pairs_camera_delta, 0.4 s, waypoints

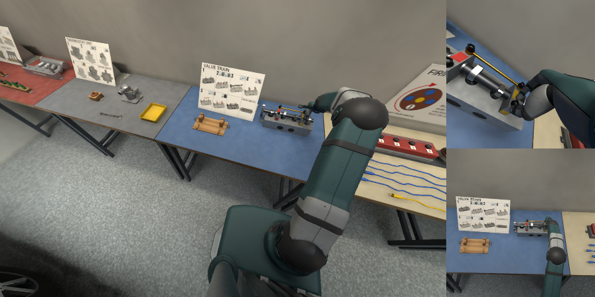R 490 -188 889, 1 52 85, 44 -77 47, 8, tips 16 30 124, 17 61 125, 7 45 70. Base. Camera 780, 0 -54 -84

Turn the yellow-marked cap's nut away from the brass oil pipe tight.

position x=+0 y=+0 z=+0 rotation rx=+0.0 ry=+0.1 rz=+0.0 grip=-8 thumb thumb_x=-8 thumb_y=+9 thumb_z=+0 index index_x=+9 index_y=-9 index_z=+0 middle middle_x=+0 middle_y=+0 middle_z=-1 | base forward=+0 left=+0 turn_left=+0.0
